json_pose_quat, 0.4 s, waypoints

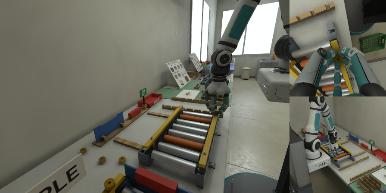R 337 131 104, 0 0 -100, -32 95 0, 21, tips 0 -17 146, 18 -7 146, 12 15 146, -12 15 146, -17 -5 146. Base. Camera 294 873 421, 50 -81 -31, -86 -50 -8
{"arm": {"position": [0.337, 0.131, 0.104], "rotation": [0.001, -0.161, 0.987, 0.000], "gripper": 0.021, "thumb": [0.000, -0.017, 0.146], "index": [0.018, -0.007, 0.146], "middle": [0.012, 0.015, 0.146], "ring": [-0.012, 0.015, 0.146], "little": [-0.017, -0.005, 0.146]}, "base": [0.000, 0.000, 0.000]}

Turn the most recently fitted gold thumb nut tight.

{"arm": {"rotation": [0.001, 0.274, 0.962, -0.002], "gripper": 0.006, "thumb": [0.000, -0.005, 0.139], "index": [0.001, 0.000, 0.136], "middle": [-0.001, 0.000, 0.135], "ring": [-0.001, 0.001, 0.136], "little": [0.000, -0.001, 0.136]}}
